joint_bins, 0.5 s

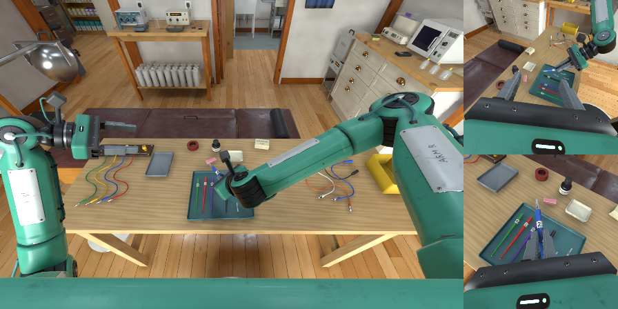R joints 89 20 -118 125 -160 67 85, 497 38 127, 64 37 -67, 64 -75 20, 8. L joints 17 31 18 124 -87 95 -38, 494 280 316, 37 -83 -42, -93 -35 -12, 72. Torso joints 721. Camera 133 2 659, 66 0 -75, 0 -100 0

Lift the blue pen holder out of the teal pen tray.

160 155 121 144 145 69 54 0 156 139 59 109 126 136 63 105 129
